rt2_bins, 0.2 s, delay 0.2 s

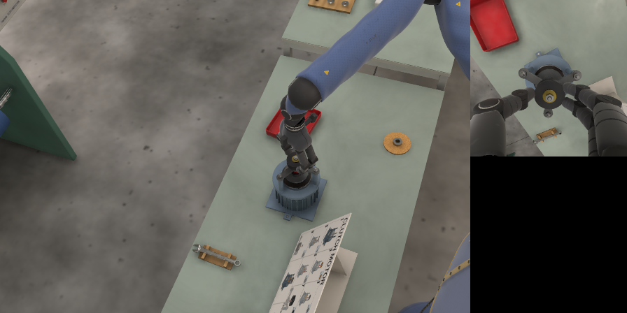R 713 -92 235, 0 0 -100, -94 34 0, 50, tips 0 -36 177, 15 35 178, -15 36 178. Base. Camera 239 701 1700, 37 -40 -84, -83 -54 -11

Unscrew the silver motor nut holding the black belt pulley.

0 128 128 128 128 128 139 199 128 128 128 128 128 128 128 128 127 128 128 128
